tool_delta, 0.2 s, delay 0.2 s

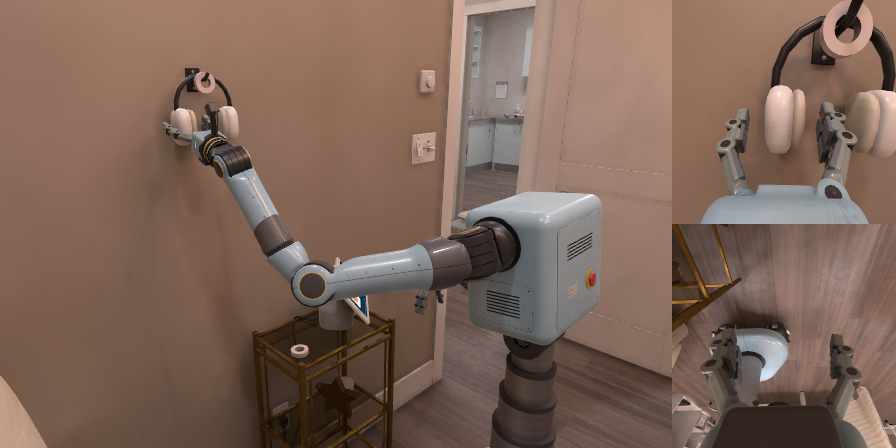R 349 810 1580, 8 99 -9, 74 0 67, 104. L -377 89 1173, -65 -32 69, 73 -1 68, 84. Camera 1451, 0 29 96, 100 1 0

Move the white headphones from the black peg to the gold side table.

R500500500 L488500515498506499500
